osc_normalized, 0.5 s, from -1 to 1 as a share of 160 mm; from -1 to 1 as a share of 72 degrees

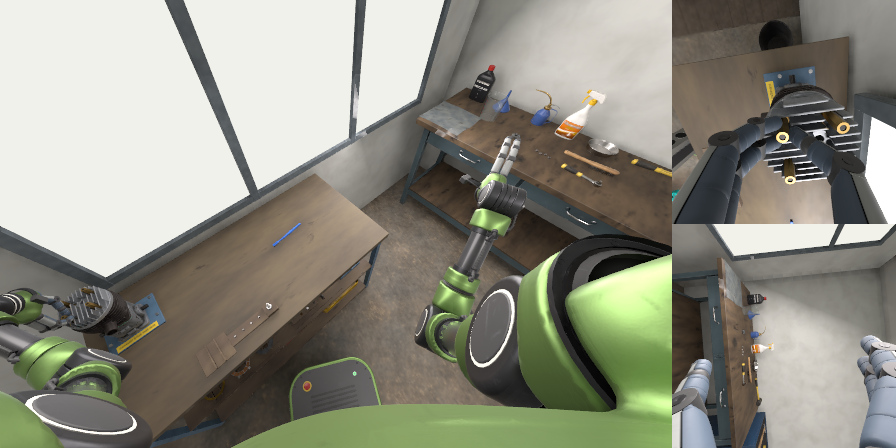R 547 -613 536, 77 -64 0, 0 0 100, 126, tips 0 -87 139, 12 86 140, -12 85 140. L 460 753 272, 0 1 -100, 96 28 0, 5, tips 0 13 146, 12 -11 147, -12 -9 147. Base. Camera 104 -15 1029, 56 -12 -82, -22 -98 0

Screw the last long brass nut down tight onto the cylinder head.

[0.000, 0.000, 0.000, 0.000, 0.000, 0.000, -0.99, 0.000, 0.000, 0.000, 0.000, 0.000, 0.000, 0.000, 0.000, 0.000, -0.007, -0.009, -0.001, 0.088, 0.007, -0.808, 1.00, 0.000, -0.063, -0.035, 0.000, 0.069, -0.026, 0.000, 0.048, -0.026, 0.000, 0.000, 0.000]
